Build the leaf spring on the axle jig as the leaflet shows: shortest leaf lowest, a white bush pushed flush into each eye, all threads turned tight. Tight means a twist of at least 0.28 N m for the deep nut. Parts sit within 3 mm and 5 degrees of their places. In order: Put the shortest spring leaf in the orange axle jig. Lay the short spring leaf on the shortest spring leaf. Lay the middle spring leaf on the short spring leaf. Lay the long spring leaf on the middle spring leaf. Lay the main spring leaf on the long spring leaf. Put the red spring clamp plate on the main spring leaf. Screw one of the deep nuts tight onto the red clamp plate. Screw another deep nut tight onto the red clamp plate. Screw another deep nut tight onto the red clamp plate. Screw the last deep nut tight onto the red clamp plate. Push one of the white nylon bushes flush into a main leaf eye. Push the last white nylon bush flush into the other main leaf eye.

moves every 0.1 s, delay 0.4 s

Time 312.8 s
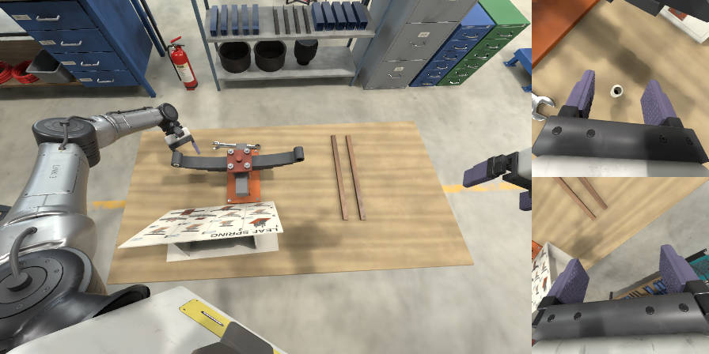C568 R617593280500600500589500454094e629544199 L424678342541564436416500446060e386597310

hold
L500500501
hold
hold
L500500499500500500468
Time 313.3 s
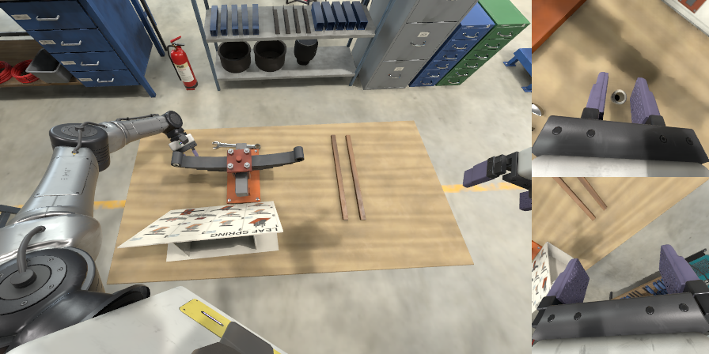C568 R617593280500600500589500454094e629544199 L425684341541564436416500446032e389602310

hold
hold
hold
hold
hold
hold
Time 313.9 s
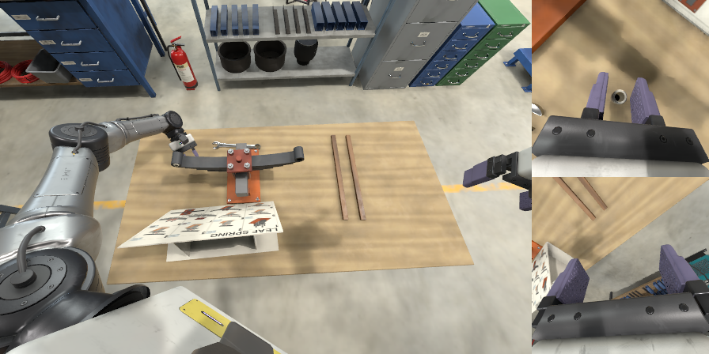C568 R617593280500600500589500454094e629544199 L425684341541565436416500446032e389602310

hold
L500498500
L501489501502503497500
L503478502505508493500
L512470504510516485500
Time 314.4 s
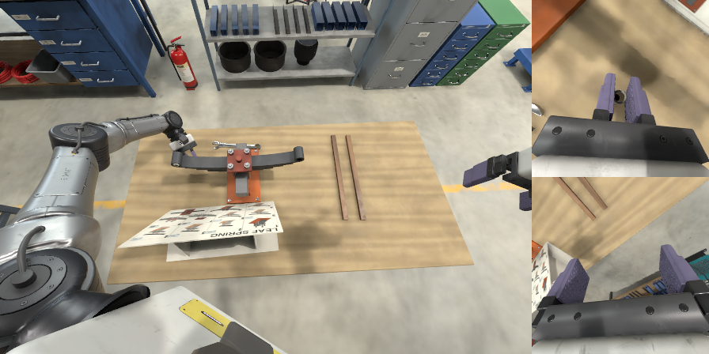C568 R617593280500600500589500454094e629544199 L425684341541565436416500446017e389602310

L523468506515524477500e497485505
L532470508517528473500
L538473510518529473500
L540475510518530473500
L540475510518530472500
